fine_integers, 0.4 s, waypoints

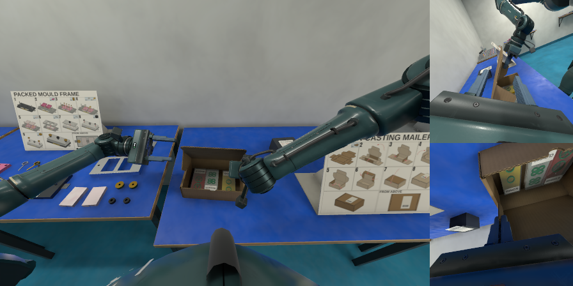R 453 -85 145, 69 -3 -72, 6 100 2, 2. L 454 164 225, -3 -100 -4, -82 4 -57, 54. Base. Head 2 40. Camera 114 4 545, 76 3 -64, 4 -100 0
45259,-8542,14498,845,23707,-93,213,45410,16425,22494,8544,-16778,15940,5370,0,0,0,423,7008

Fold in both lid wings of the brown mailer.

45273,-8535,14492,865,23648,-119,19,45364,12639,22603,8567,-16353,16072,5370,-8,-3,1,432,7009
